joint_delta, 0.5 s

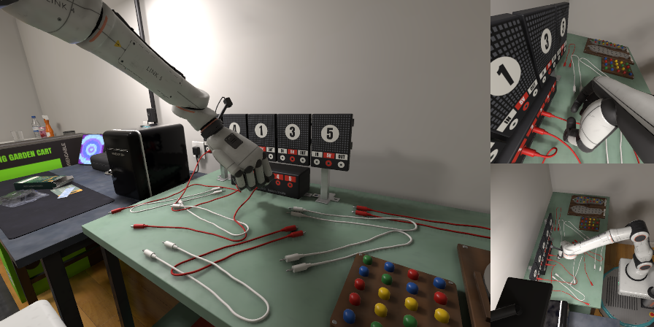R joints -13 14 105 -61 68 120, 666 -7 843, 41 11 -91, -7 -99 -15, 3, tips 24 49 154, 25 85 157, 9 62 105, -14 57 94, -30 56 84. Torso joints 328. Base. Camera 125 -385 1097, 77 58 -28, 59 -81 -6

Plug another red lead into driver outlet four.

R511478589418601698501t500500500i500500500m500500500r500500500l500501499 B500500500
